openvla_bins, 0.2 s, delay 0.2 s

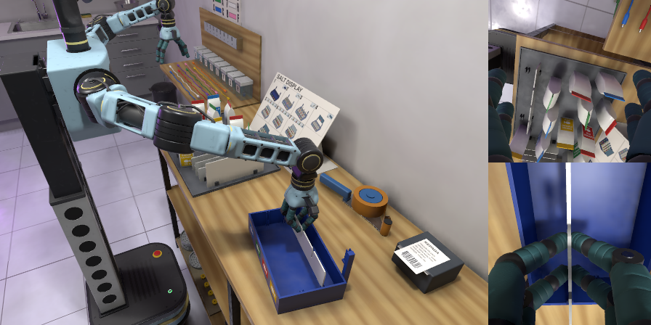R 149 167 906, 1 83 55, -97 13 -19, 0, tips 19 -6 130, 19 6 131, -19 6 130, -19 -6 130. L -321 -476 1479, 1 82 58, 76 -38 52, 112, tips 19 66 131, 19 -66 131, -19 -66 131, -19 66 131. Base. Camera 768, -1 -82 -57

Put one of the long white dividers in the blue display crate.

128 129 129 128 128 128 0 128 128 128 128 128 128 128 128 128 128 128 128 128 128 128 128 128 128 255 128 128 128 128 128 128 128 128 128 128 128 128 128 128 128
